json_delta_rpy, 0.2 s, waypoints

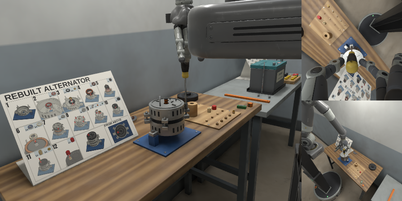R 323 -271 314, 0 0 -100, -50 87 1, 43, tips 0 -34 175, 30 122 159, 0 32 178, -30 122 159. Base. Camera 21 530 433, 47 -82 -31, -88 -48 -7

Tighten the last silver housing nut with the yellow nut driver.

{"arm": {"position": {"x": -0.1, "y": 0.6, "z": 0.1}, "rotation": {"roll": 0.0, "pitch": 0.0, "yaw": -0.5}, "thumb": {"thumb_x": 0.0, "thumb_y": -0.1, "thumb_z": -0.1}, "index": {"index_x": 0.0, "index_y": 3.6, "index_z": -3.5}, "middle": {"middle_x": 0.0, "middle_y": -0.3, "middle_z": -0.5}, "ring": {"ring_x": 0.0, "ring_y": 3.5, "ring_z": -3.5}}, "base": {"forward": 0.0, "left": -0.1, "turn_left": 0.0}}
